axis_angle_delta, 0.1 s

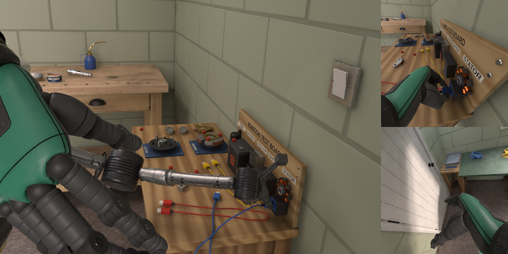R 438 -320 445, 71 34 -62, 20 -94 -29, 96, tips 15 -12 123, 21 106 124, 4 106 125, -13 107 122, -28 104 102. L 730 257 54, 59 19 -78, 26 -96 -4, 4, tips 13 -34 123, 15 -61 126, 6 -46 62, -10 -43 56, -22 -42 51. Base. Camera 468 -577 598, 5 93 -36, 100 -4 3

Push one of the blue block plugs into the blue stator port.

right position: 0.2 0.1 -0.1; rotation: -0.31 0.95 0.04 0.1
left position: 0.5 0.1 -0.7; rotation: 0.24 -0.97 0.00 11.7; gripper: 0.0; thumb: 0.9 -2.5 -1.0; index: 0.5 2.9 -1.3; middle: 0.0 0.0 0.0; ring: -0.1 0.0 0.0; little: 0.1 0.0 0.0
base: 0.0 0.0 0.0
